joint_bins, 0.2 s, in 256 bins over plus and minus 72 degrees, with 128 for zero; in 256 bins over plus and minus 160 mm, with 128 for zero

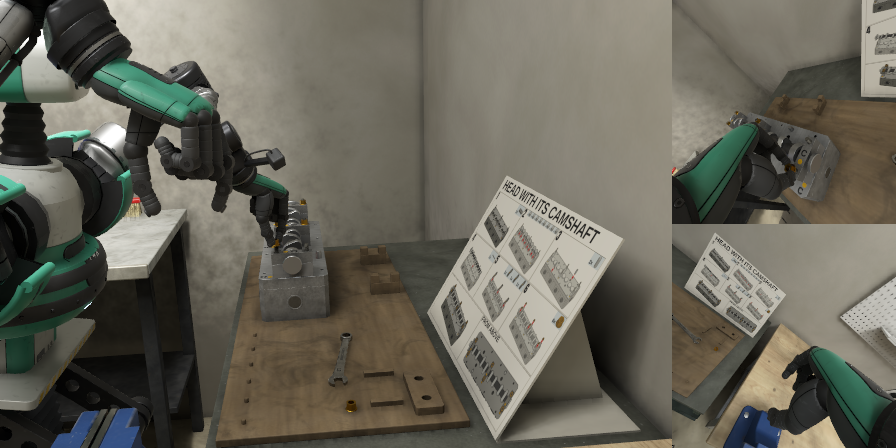R joints 109 87 -45 120 -81 107 -147, 348 -347 1215, 0 0 -100, 100 1 0, 30, tips 15 16 125, 15 78 126, 6 44 74, -10 40 66, -22 39 59. L joints 141 42 -116 131 88 -103 135, 403 178 1024, 4 5 -100, -56 -83 -6, 2, tips 15 -34 124, 16 -57 125, 7 -45 63, -10 -43 56, -22 -41 51. Torso joints 221. Base. Camera 461 -945 1341, 5 97 -26, 100 -6 -5

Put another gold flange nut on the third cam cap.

128 128 128 128 128 128 128 81 128 128 128 128 128 128 128 128 128 128 128 128 128 128 128 130 129 126 129 127 131 127 1 128 128 128 128 128 128 128 128 128 128 128 128 128 128 128 128 128 128 128
